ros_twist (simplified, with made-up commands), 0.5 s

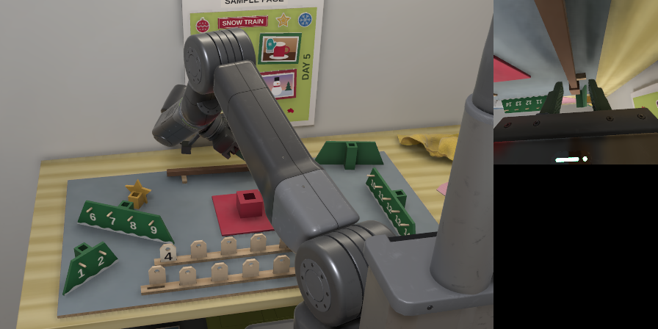R 722 -9 50, -6 -75 -66, 100 -8 1, 40. Base. Camera -545 274 838, 83 -17 -53, -19 -98 1

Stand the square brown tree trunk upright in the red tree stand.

twist: {linear: {x: -0.013, y: -0.018, z: -0.016}, angular: {x: 0.00, y: 0.00, z: -0.02}}
gripper: {position: 0.040}
cmd_vel: {linear: {x: 0.000, y: 0.000}, angular: {z: 0.000}}
